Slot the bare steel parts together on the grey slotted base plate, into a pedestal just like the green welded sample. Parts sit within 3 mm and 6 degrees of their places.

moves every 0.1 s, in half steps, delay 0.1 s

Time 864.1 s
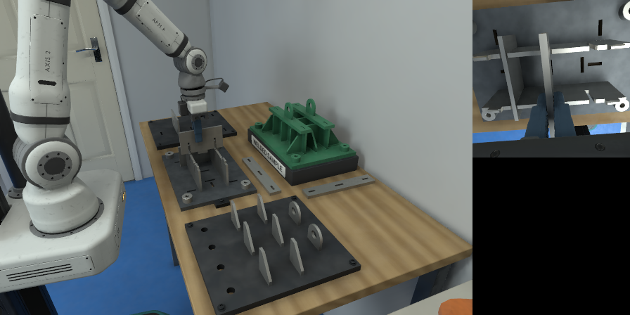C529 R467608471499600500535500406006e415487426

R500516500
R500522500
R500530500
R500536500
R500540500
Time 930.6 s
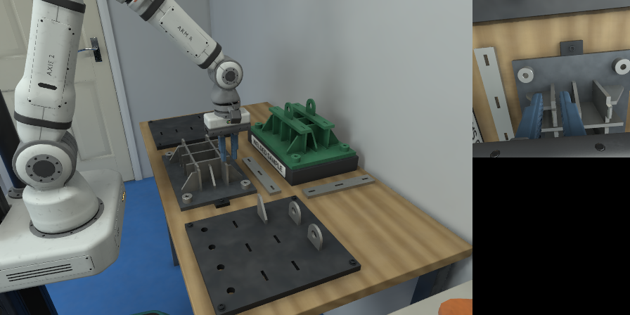C529 R495610438499600501406499466019e428489418

R556510407
R554514413
R551516418
R544518432
R529520452
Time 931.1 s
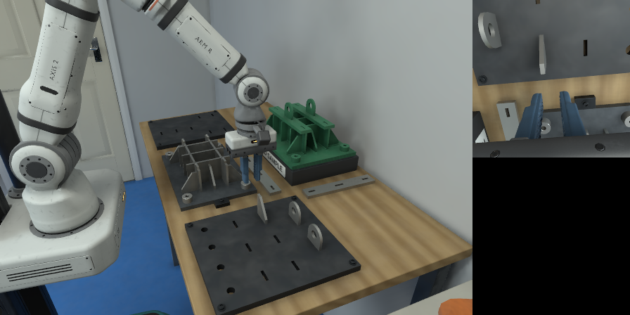C529 R508613417499600501406499466019e438493411

R515516474
R507508490
hold
hold
hold
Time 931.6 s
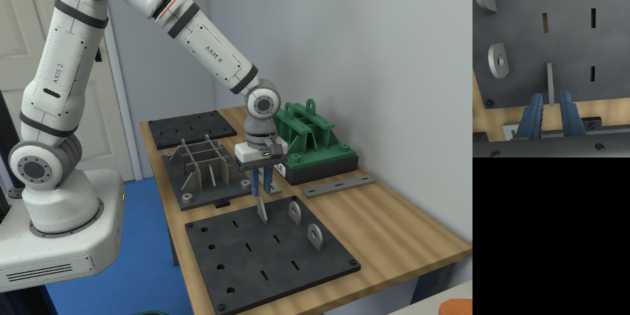C529 R510616413499600500406499466019e441495410

R500510500
R500524500498500499500
R500540500
R500544500
R500542500
R500532500
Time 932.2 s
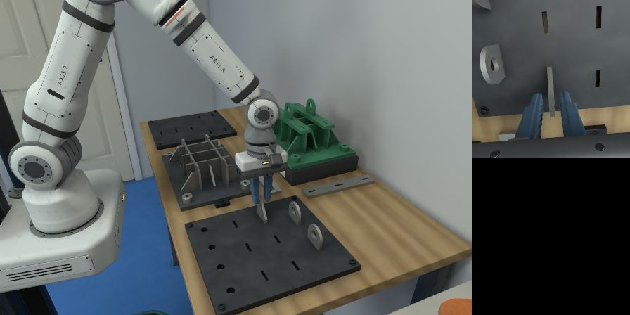C529 R510625413499600499406499466019e447498410

R498518499
R500506500
hold
R500500500500500500480
hold
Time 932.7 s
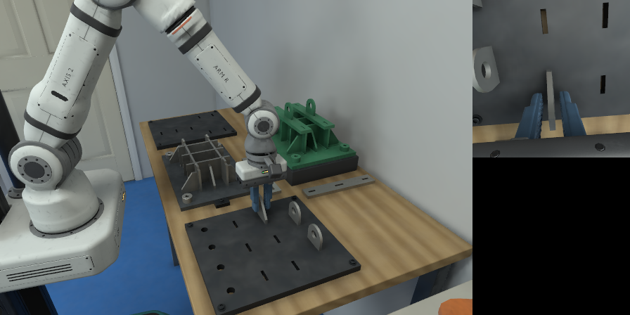C529 R510627413499600499406499466019e448499410

hold
hold
hold
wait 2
R500496500
R500492500
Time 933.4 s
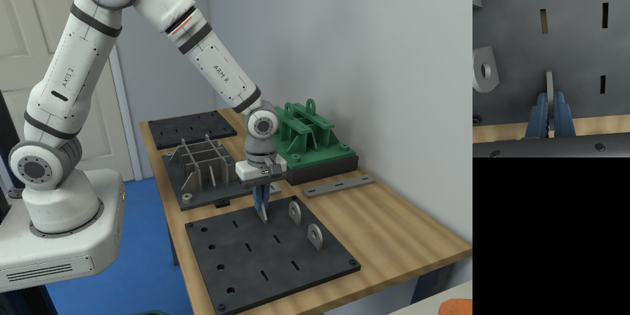C529 R510627413499600499406499466006e448499410

R500488500
R500486500
R500482500
R500480500
hold
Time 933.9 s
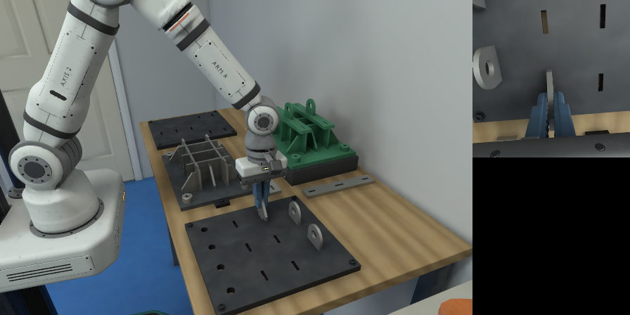C529 R510623413499600499406499466005e446497410

hold
hold
hold
R496486507501496498500
R492472520500490500500
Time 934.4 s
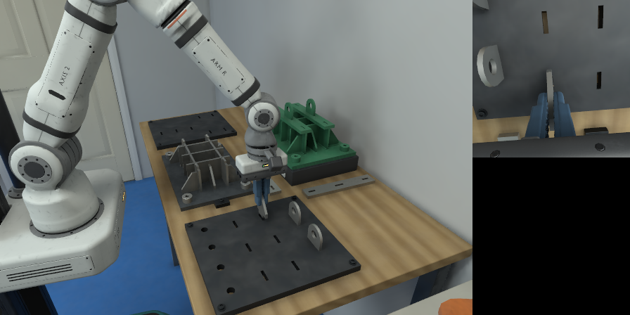C529 R510622413499600500406499465005e445497410

R483460545500476500500
R476458569500464500500
R472460585500456500500
R469462592500452500500
R468466598502450501500
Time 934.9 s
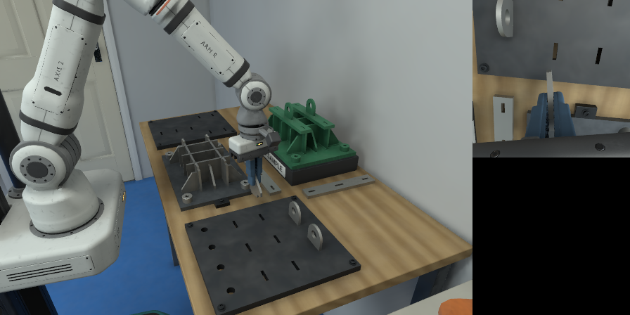C529 R505613428500600499419499441005e435492417

R464468601502450501500
R465470603502448501500
R465470603502446501500
R464470605500446500500
R464472605500446500500
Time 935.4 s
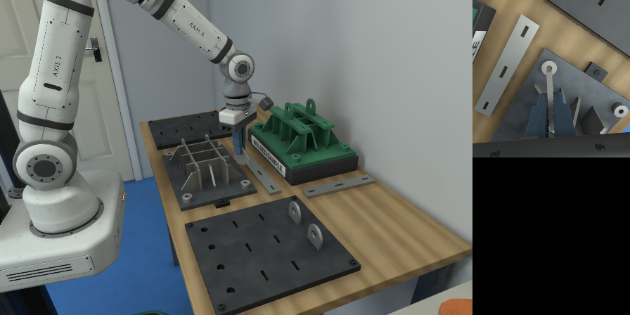C529 R496605454500600500454500411005e428490424

R463472607502444501500
R464472605501444503500
R464476605502446501500
R462486604500448500500
R462510595500450500500
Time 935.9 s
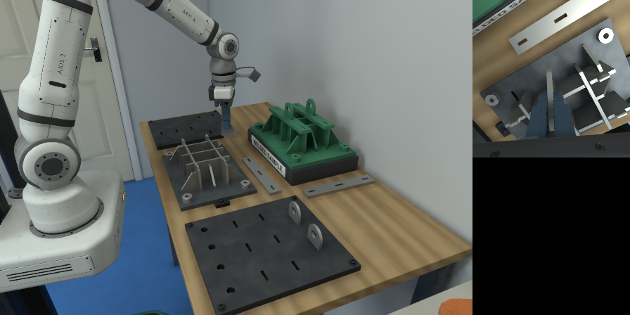C529 R487599481500600500501500400005e425491433

R464534583502456501500
R471560561502466501500
R475574541502476501500
R479582523500486500500
R485578512500492500500
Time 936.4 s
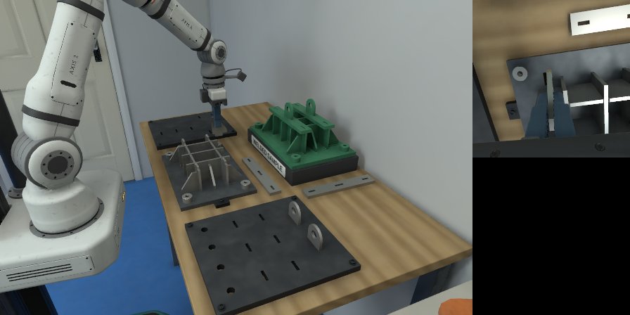C529 R479612498500600499532500405005e429497445

R489562503
R494544499
R496522498
R498508499
hold
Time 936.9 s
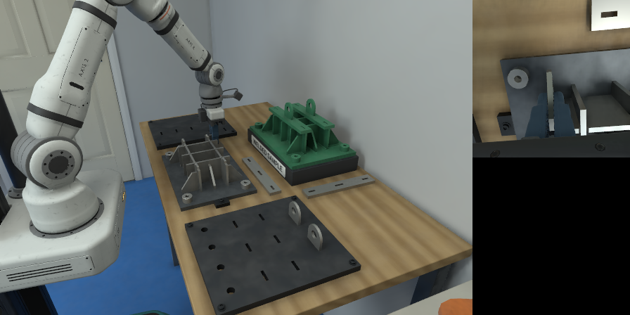C529 R477624499500600499535499406005e432500450

hold
R498498499
R495500497
R493502496
R496502498
R500504500
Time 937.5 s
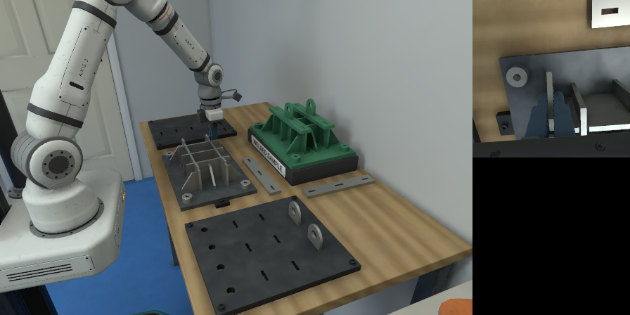C529 R476624498500600499535499406005e431500449

R500508500
R500510500
R498512499
R498512499
R500512500
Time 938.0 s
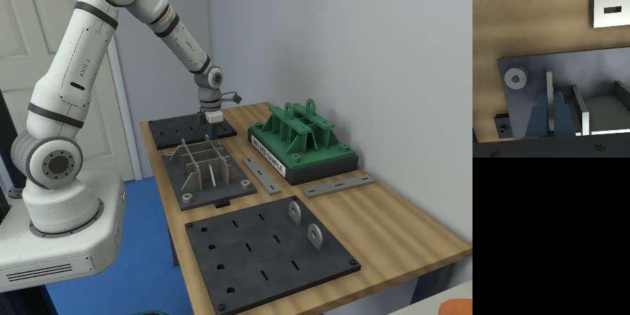C529 R476627498500600499535499406005e433501451

R500508500
hold
hold
R500500500
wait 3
R500500500500500500510
hold
hold
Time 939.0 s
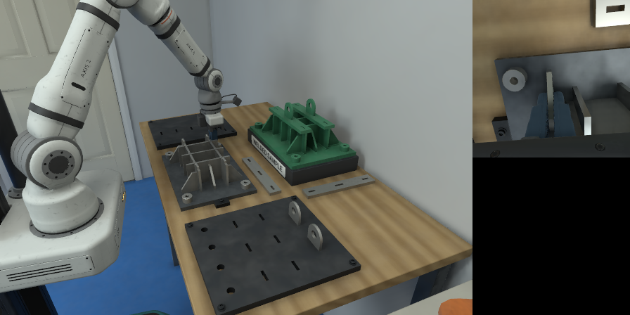C529 R476628498500600499535499406008e433501451

hold
hold
hold
R500494500
R500482500
R501464498
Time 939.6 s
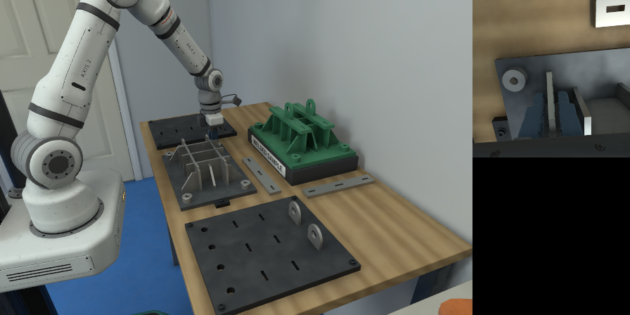C529 R476627498500600499535499406015e432501450

R504450497
R516444490500500500538
R541450476
R566458464
R581466456
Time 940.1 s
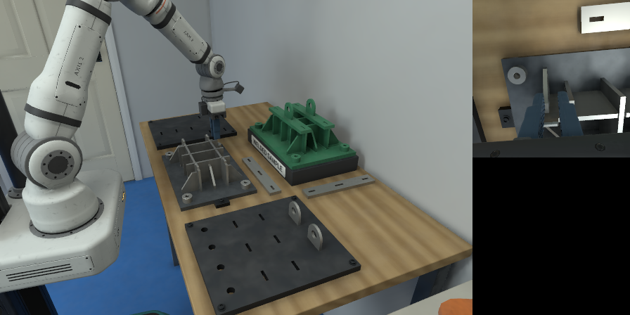C529 R483614494500600500535500406028e431497444

R586468454500502500500
R590470452
R592470448
R593472449
R593472449
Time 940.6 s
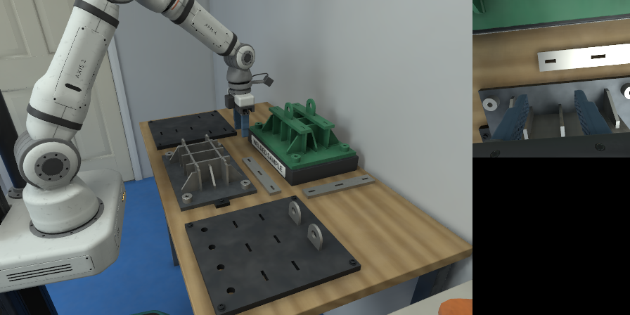C529 R504607483499600500534500406053e440499438

R594472447
R597472446500502500500
R597474446
R596476448
R594482447
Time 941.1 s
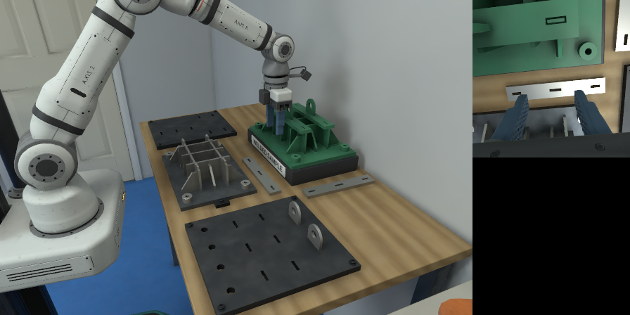C529 R529600470499600500533501406053e453506433

R593490446499502497500
R592500448
R590512452
R584526455
R575542460
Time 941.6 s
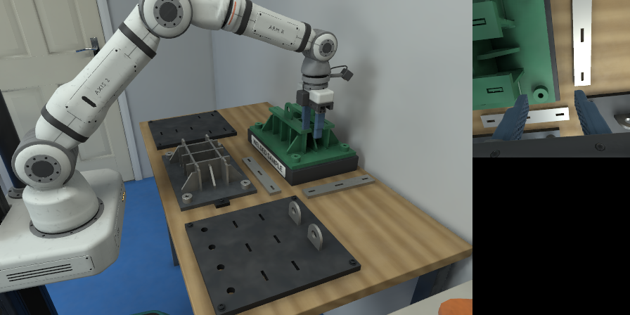C529 R552600457499600500532500405053e468519430

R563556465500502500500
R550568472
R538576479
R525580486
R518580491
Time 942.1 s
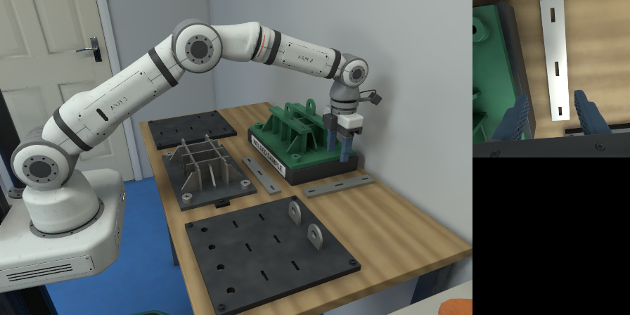C529 R566616449499600500531501405053e480535428

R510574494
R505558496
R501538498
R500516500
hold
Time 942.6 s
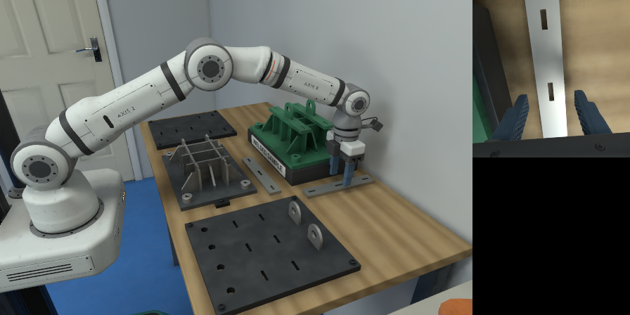C529 R568632448499600500531500405053e483542428

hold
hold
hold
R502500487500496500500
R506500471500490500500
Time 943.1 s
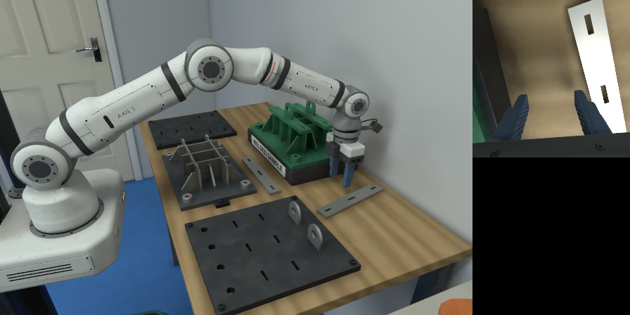C529 R568631447499600500532500405053e483541428

R511498452500484500500
R512498441500480500500
R512500446500482500500
R509500460500486500500
R504500479
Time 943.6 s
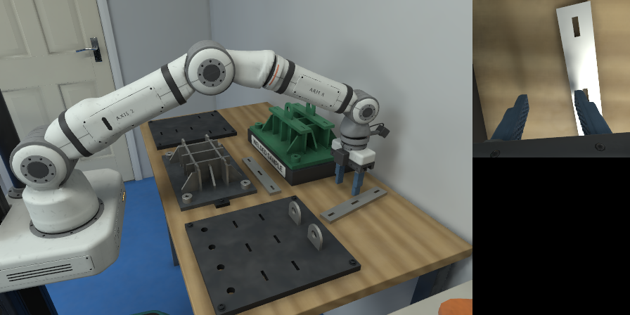C529 R571631436499600500545501411053e484542421

hold
hold
hold
R505498487500494500500
R507498472500490500500
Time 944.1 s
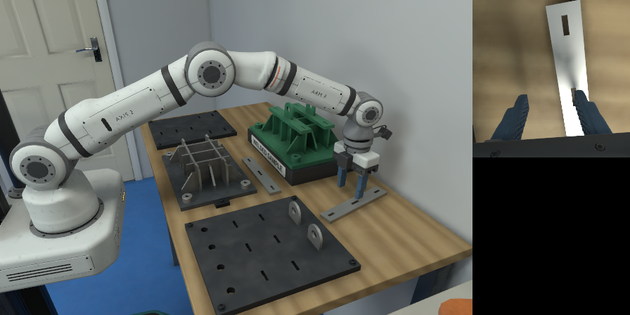C529 R571631433499600500548501412053e485542421

R510500463500490500500
R508500466500492500500
R504498479500494500500
R502498492
hold
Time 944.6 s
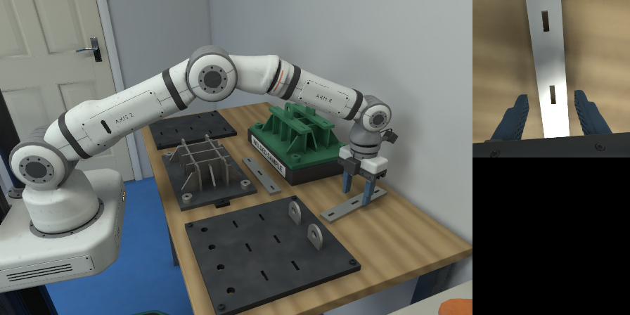C529 R573631427499600500553501415053e486543417

hold
R498510499
R498522499
R498528499
R501524498
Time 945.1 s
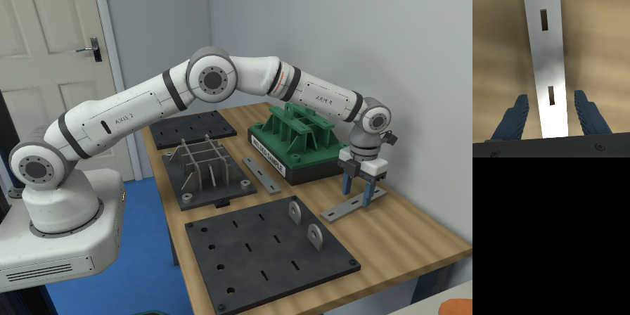C529 R573635427499600500553501415053e486545417

R500514500
R500506500
hold
R500498500500500500460
R500498500500500500460
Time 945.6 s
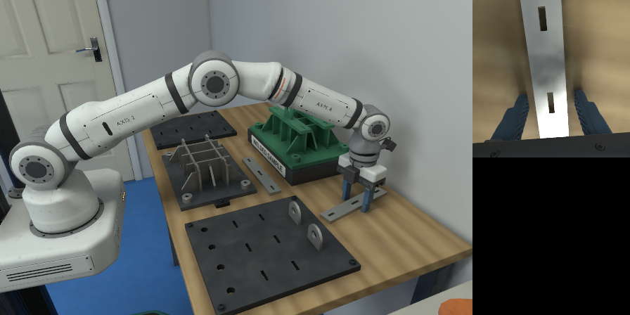C529 R573637427499600500553501415053e487546417

R500498500500500500460
R498500499500500500460
R500500500500500500490
R500500500500500500490
R500498500500500500490
R500496500
R500494500
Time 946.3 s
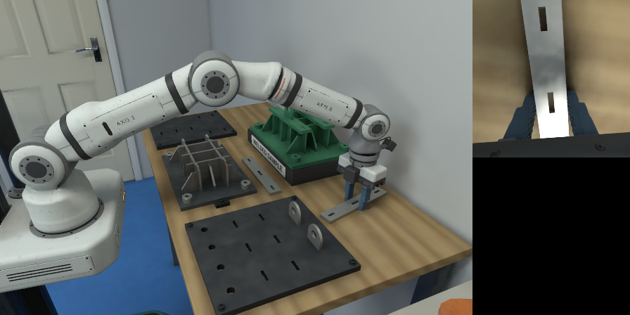C529 R573637427499600500553501415036e487546417

R500488500
R498482499
R498476499
R498476499
R500480500
hold
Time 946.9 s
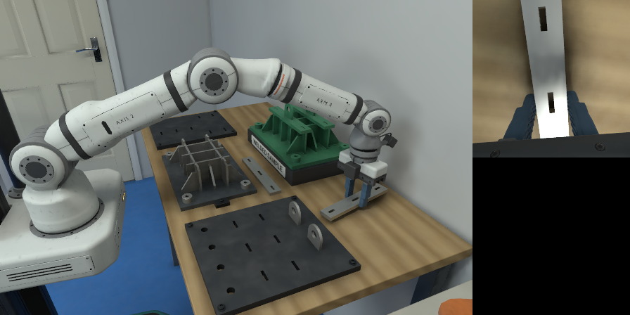C529 R573633427499600500553501415036e486544417

R500492500
hold
R498492499
R495482502498502499500
R488466505499506497500
R469450516501516498500
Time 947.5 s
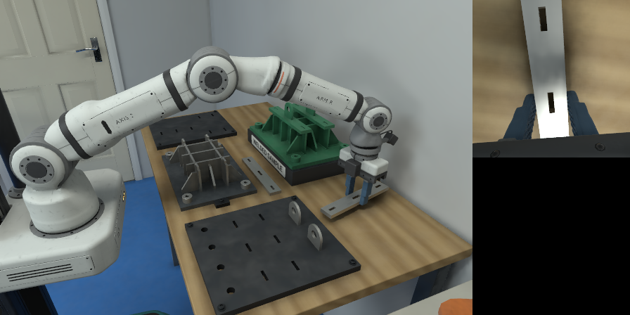C529 R572630427499600500552500414036e485541418

R449442525500526500500
R430446536500536500500
R417454543500544500500
R410462544502548501500
R408466547502548501500
